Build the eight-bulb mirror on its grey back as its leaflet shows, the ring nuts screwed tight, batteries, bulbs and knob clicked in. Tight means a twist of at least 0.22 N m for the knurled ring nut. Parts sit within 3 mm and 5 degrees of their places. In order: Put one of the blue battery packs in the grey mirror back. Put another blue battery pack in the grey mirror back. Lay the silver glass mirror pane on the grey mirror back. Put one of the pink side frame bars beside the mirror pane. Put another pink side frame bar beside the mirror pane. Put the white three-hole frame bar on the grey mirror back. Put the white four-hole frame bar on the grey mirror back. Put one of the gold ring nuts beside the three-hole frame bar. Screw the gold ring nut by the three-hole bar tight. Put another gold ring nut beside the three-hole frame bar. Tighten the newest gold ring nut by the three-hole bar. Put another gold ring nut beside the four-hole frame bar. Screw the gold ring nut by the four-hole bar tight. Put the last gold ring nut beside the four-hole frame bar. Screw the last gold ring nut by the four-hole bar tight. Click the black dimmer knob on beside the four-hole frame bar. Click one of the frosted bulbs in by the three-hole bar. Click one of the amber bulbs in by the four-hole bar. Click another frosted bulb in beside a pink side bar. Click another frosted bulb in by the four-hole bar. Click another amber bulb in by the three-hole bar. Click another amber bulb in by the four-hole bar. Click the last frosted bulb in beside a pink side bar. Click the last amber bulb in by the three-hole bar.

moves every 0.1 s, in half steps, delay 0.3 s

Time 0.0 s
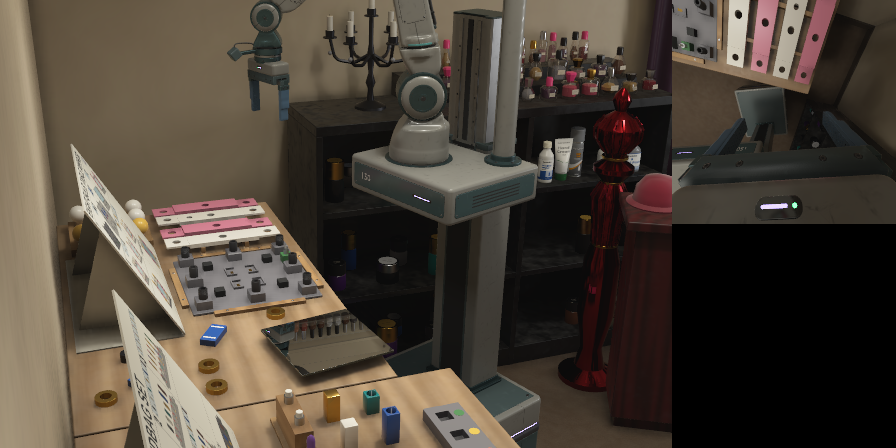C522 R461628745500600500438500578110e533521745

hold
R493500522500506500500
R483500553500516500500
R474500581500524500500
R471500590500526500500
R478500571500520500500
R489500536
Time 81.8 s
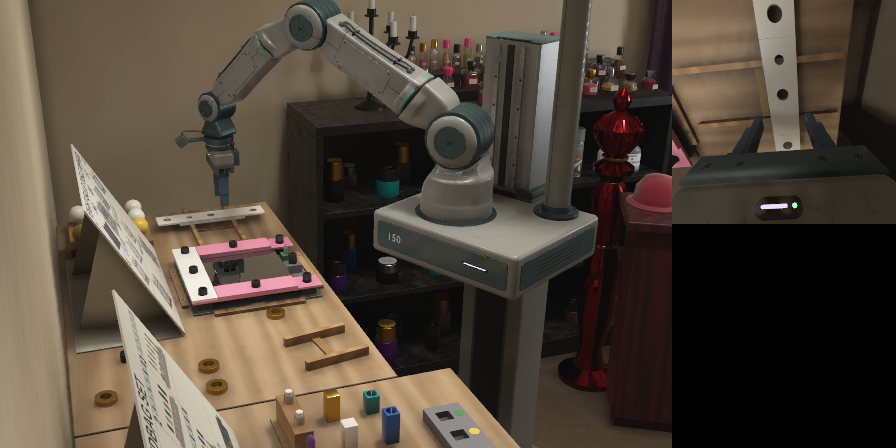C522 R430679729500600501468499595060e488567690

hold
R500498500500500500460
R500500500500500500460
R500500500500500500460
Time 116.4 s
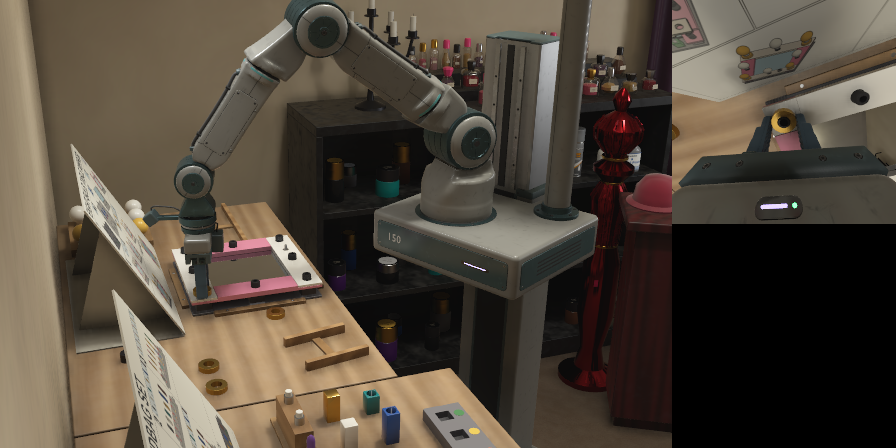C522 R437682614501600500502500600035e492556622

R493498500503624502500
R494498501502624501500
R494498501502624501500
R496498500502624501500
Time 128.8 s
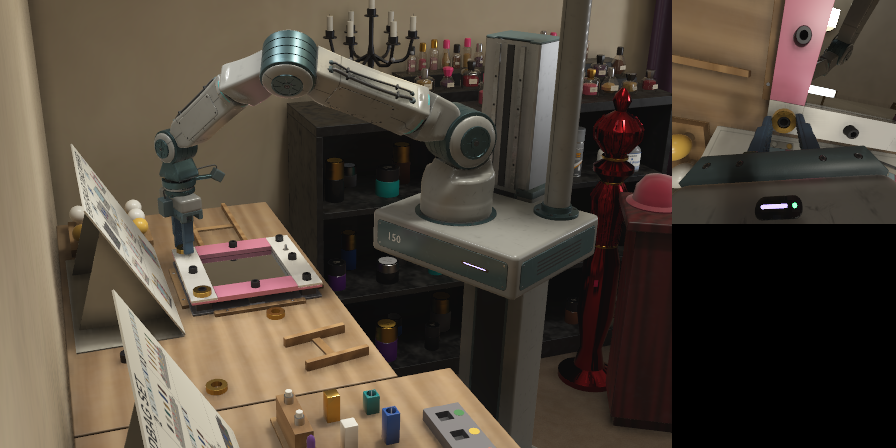C522 R419682664501600500551500414033e479575623

R500496500500370500500
R498496499498372499500
R498496499498372499500
R500498500498372499500
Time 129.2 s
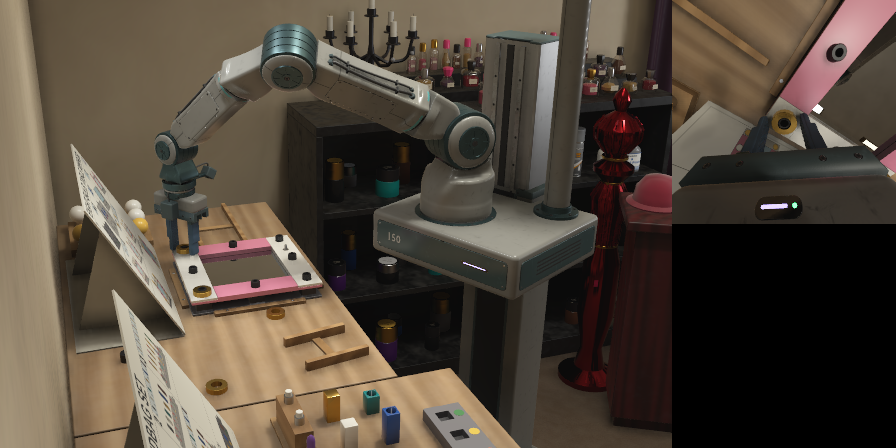C522 R419682664500600501590500457045e479571628

R502498501500370500500
R502500501500370500500
R500500500500372500500
R500502500498372499500
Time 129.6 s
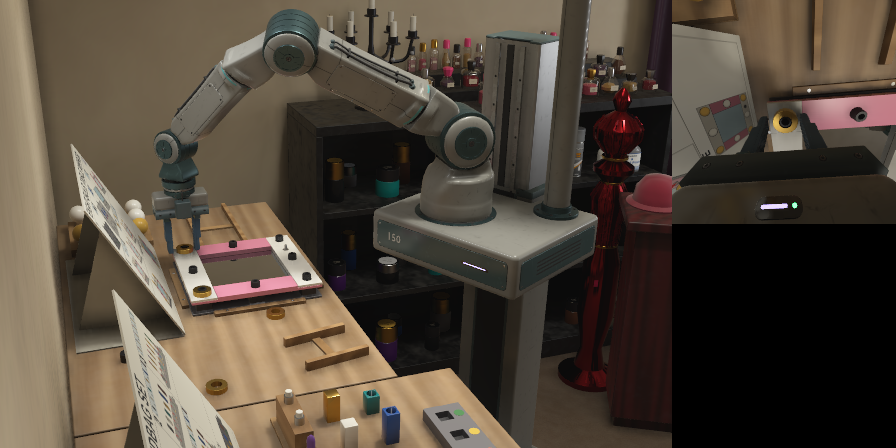C522 R419682663500600500590500544045e480566637

R500500500498372499500
R500500500500372500500
R500500500500372500500
R500502500500372500500
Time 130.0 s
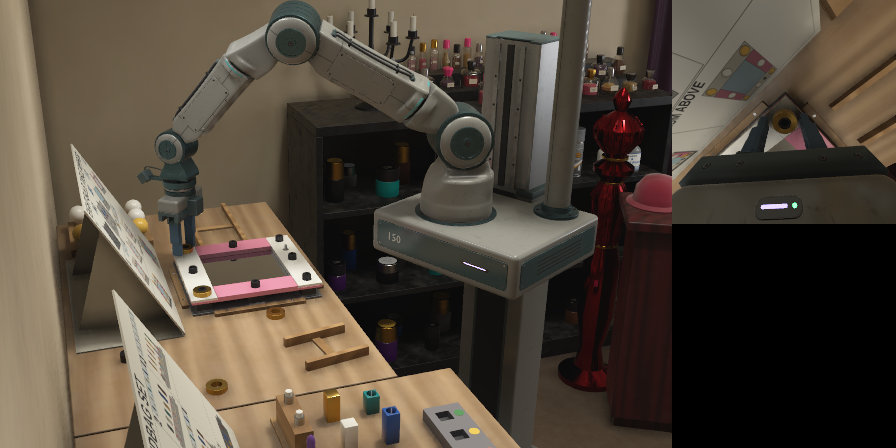C522 R419682663500600500522500598045e481563647

R499500502500372500500
R502500501500372500500e503500540
R503500499498372499500
R503500499498370499500
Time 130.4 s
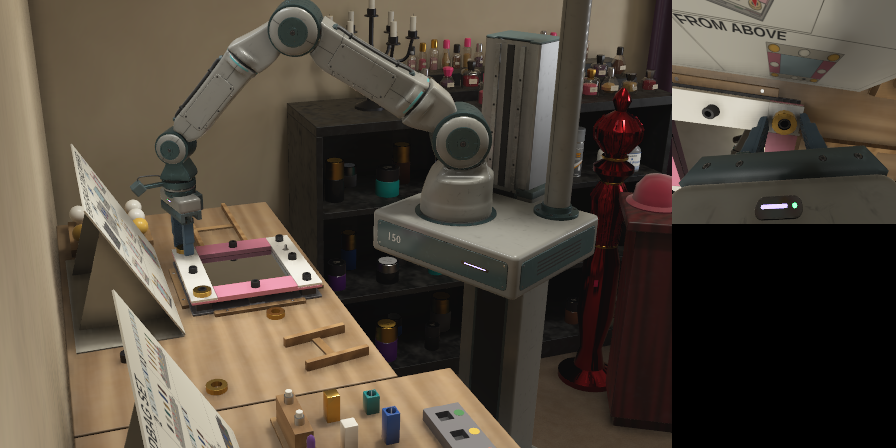C522 R419682663500600500437500578045e481562656

R500500500500370500500
R500500500500372500500
R500502500500372500500
R499500502498380499500
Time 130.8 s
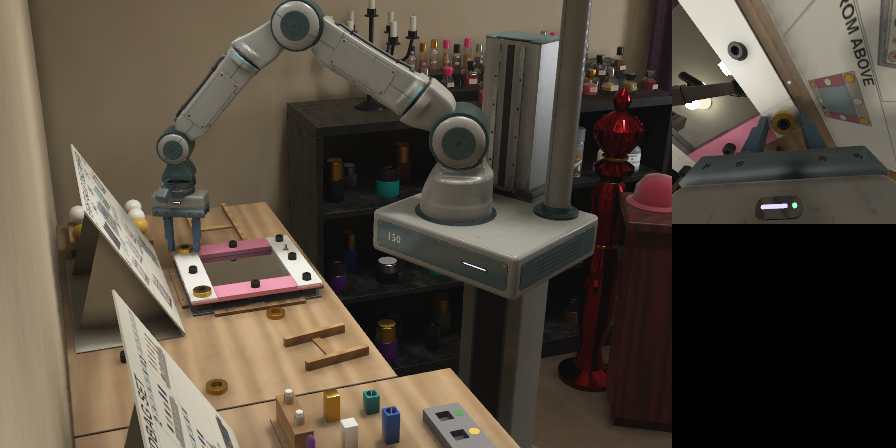C522 R419682663501600500400501499045e482562665

R500500500500422500500
R500500500500468500500
hold
hold
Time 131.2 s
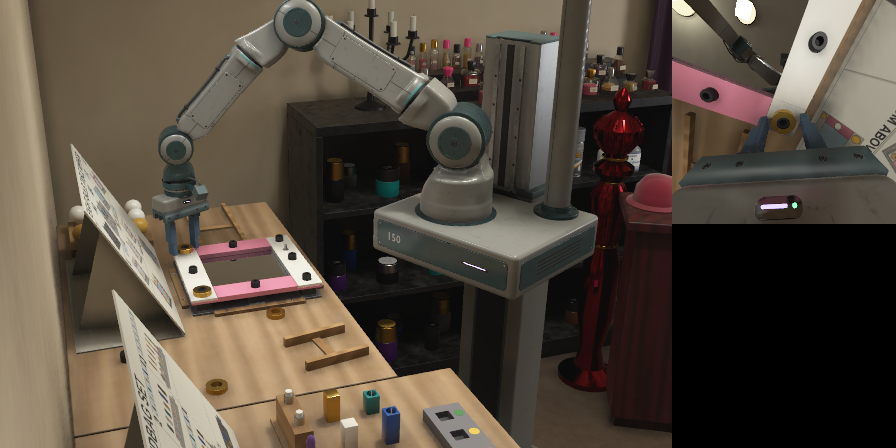C522 R419682664501600500437501422045e483564674

hold
R501500498500550500485
R501500498500600500500
R501500498500628500500
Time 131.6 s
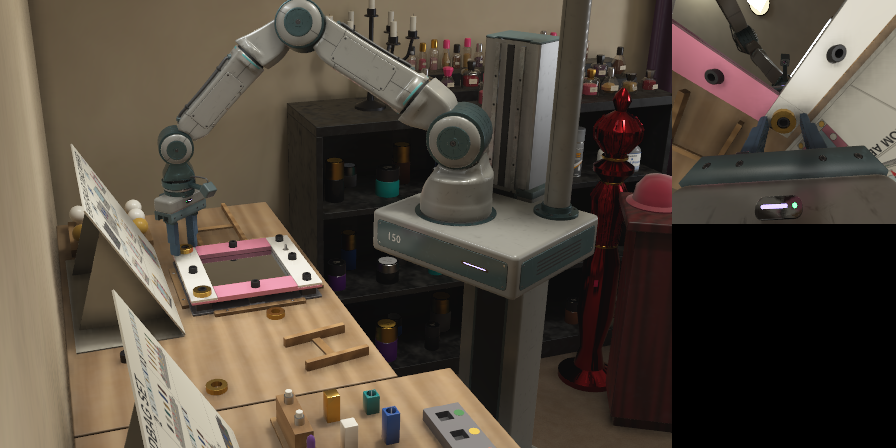C522 R419682664501600500449501414045e483565676

R499498497500628500500
R499498497502628501500
R499498497502630501500
R499498497502630501500
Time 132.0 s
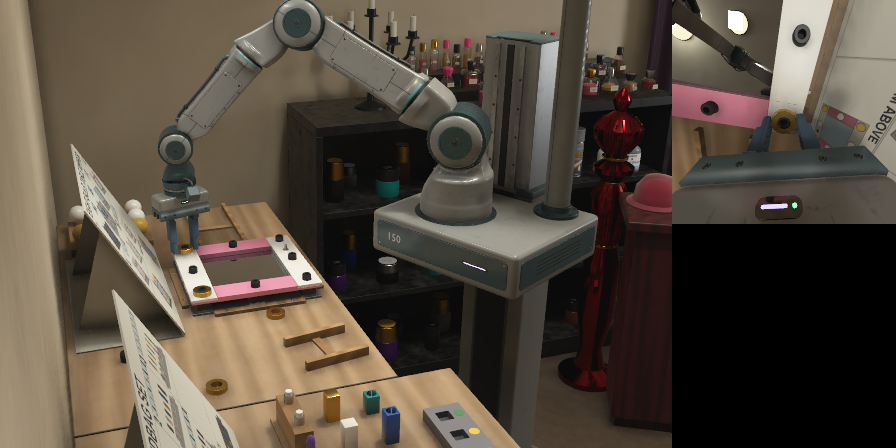C522 R419682664501600500412501453035e483564671

R498498499500628500500
R497498498500628500500
R497498498502630501500
R497498498502630501500
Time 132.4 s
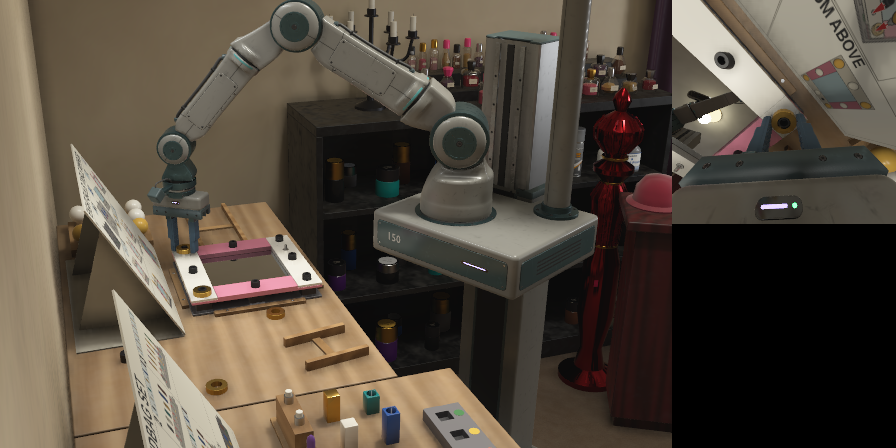C522 R419682664501600500408501540035e482562661

R497498498502628501500
R497498498502628501500
R497498498502628501500
R497498498502630501500e498514444
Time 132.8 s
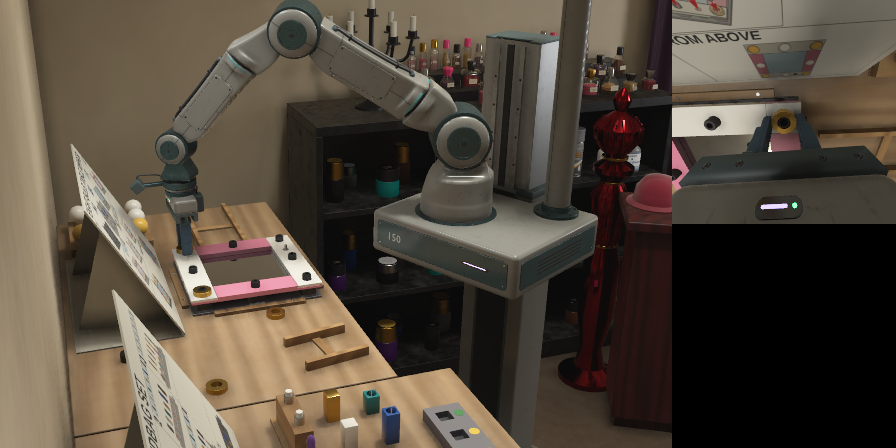C522 R420682664501600500474501597035e481563652

R496498500502630501500
R496498500502628501500
R496498500502628501500
R496498500502628501500
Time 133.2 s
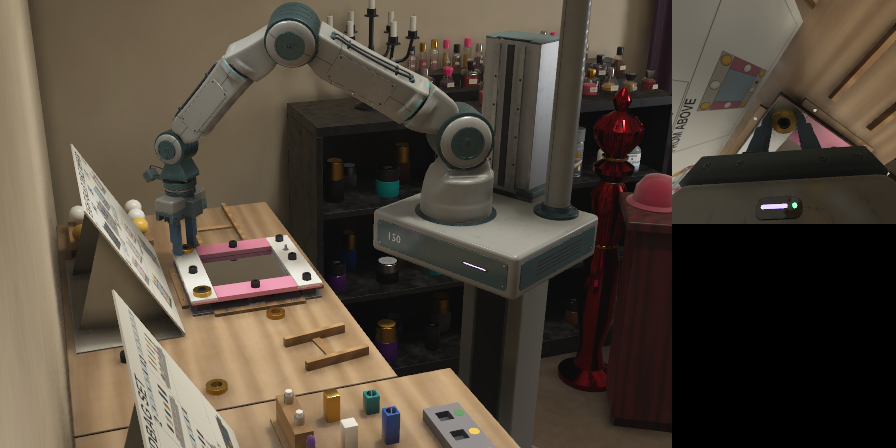C522 R420682664501600499559500580035e480565643

R497498498503630499500
R498498499503630499500
R498498499502628501500
R498498499502628501500
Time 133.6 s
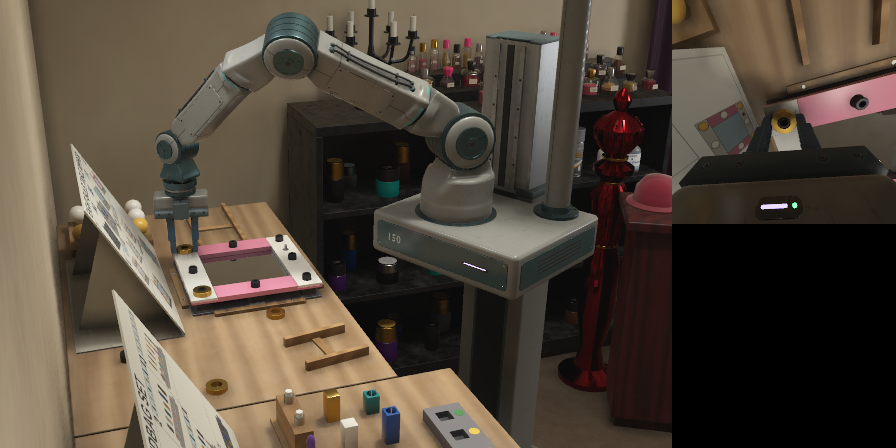C522 R419682664500600499600500504035e480568633

R498496499502612501500
R498496499502530501500
R498496499499438502510
R498498499499382502500
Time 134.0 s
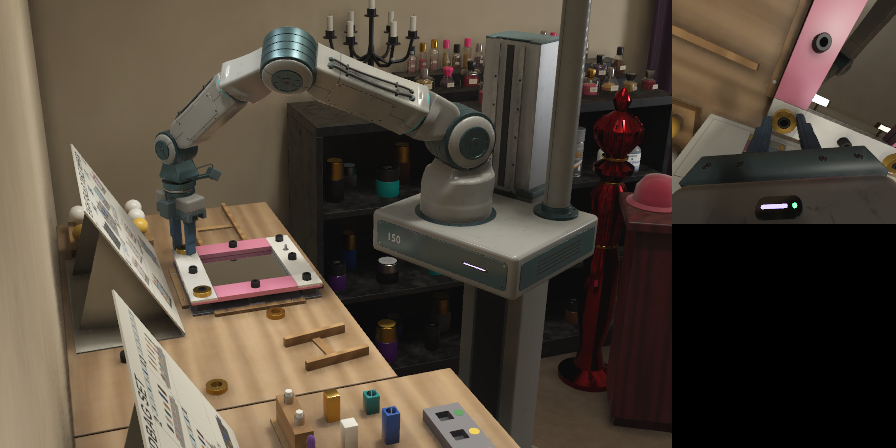C522 R419682664501600500565499424035e479574625

R500498500500370500500e503474533
R502500501500370500500
R500500500500370500500
R500500500498370499500
